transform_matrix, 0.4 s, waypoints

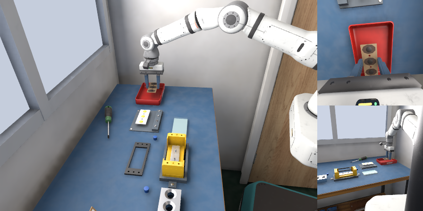R 786 -35 851, -1 0 -100, 96 29 -1, 43. Camera 318 852 1371, 38 -76 -54, -90 -43 -3
matrix: -0.287 0.958 -0.007 0.786 0.958 0.287 -0.004 -0.035 -0.001 -0.008 -1.000 0.851; gripper: 0.043

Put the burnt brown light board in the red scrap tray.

matrix: -0.286 0.958 -0.007 0.783 0.958 0.286 -0.004 -0.035 -0.002 -0.007 -1.000 0.840; gripper: 0.040
